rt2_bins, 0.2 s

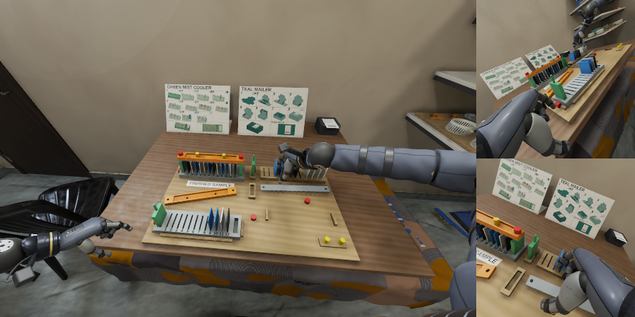R 571 -260 946, 7 30 -95, 97 -25 0, 47, tips 15 4 125, 15 89 126, 7 44 74, -10 41 66, -21 39 59. L 436 315 882, 2 -43 -90, -69 65 -32, 47, tips 15 -4 124, 15 -88 126, 6 -43 74, -10 -40 66, -22 -39 59. Base. Head -10 41. Camera 133 -15 1438, 74 -13 -66, -18 -98 0

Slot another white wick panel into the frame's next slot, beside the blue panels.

0 142 92 128 128 128 128 132 128 128 128 128 128 128 128 128 128 128 128 128 128 128 128 128 128 128 128 128 128 131 128 128 128 128 128 128 128 128 128 128 128 128 128 128 128 128 128 128 128 128
